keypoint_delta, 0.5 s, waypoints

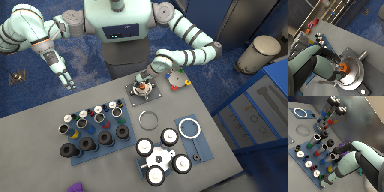R -288 496 312, 0 100 1, 46 0 -89, 81, tips 13 -10 103, 18 89 104, 3 90 105. L -24 706 396, 1 100 2, 96 -2 29, 27, tips 13 -18 105, 20 -58 106, 5 -58 105. Base. Camera 1578, -2 91 42, 100 2 0

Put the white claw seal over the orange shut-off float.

R501500502498500498498499498t500500500i500500500m500500500 L499452500516501504486501495t500507500i500491500m500491500 B500500500
